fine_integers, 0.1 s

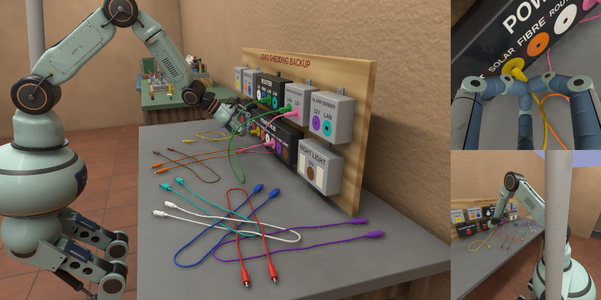R 656 -52 71, 76 -23 -61, -65 -33 -68, 2, tips 0 -5 129, 9 5 133, -10 5 133. Base. Camera 302 -1107 424, 22 91 -35, 97 -25 -4
65550,-5168,7104,-20145,15922,-11756,159,0,-548,12939,916,477,13276,-951,463,13262,0,0,0

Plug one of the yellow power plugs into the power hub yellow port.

66352,-5187,7057,-20126,15905,-11787,0,0,-275,12775,-113,-92,12457,71,-10,12499,15,0,1
